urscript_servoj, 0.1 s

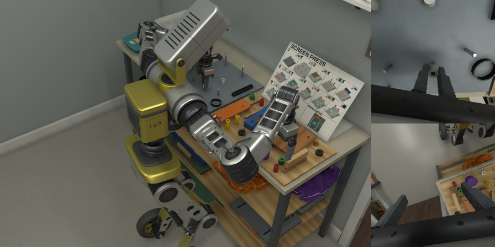R joints 30 111 -7 127 -60 97 -148, 264 -365 1090, 0 0 -100, 0 100 0, 110. L joints 76 76 -91 114 -100 78 -148, 369 343 854, 1 0 -100, -12 -99 0, 19. Torso joints 396. Base. Camera -434 -1098 2051, 32 67 -66, 90 -44 -1
servoj([0.5262, 1.9432, -0.1234, 2.2164, -1.0513, 1.7007, -2.5840]) # right
rq_move(0) # right
servoj([1.3182, 1.3258, -1.5875, 1.9962, -1.7392, 1.3538, -2.5746]) # left
rq_move(212) # left
set_torso([0.396])
set_base([0.000, 0.000, 0.0000])

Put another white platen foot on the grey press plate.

servoj([0.5255, 1.9433, -0.1222, 2.2164, -1.0510, 1.7008, -2.5837]) # right
servoj([1.3122, 1.3231, -1.5903, 1.9930, -1.7448, 1.3473, -2.5741]) # left
rq_move(227) # left
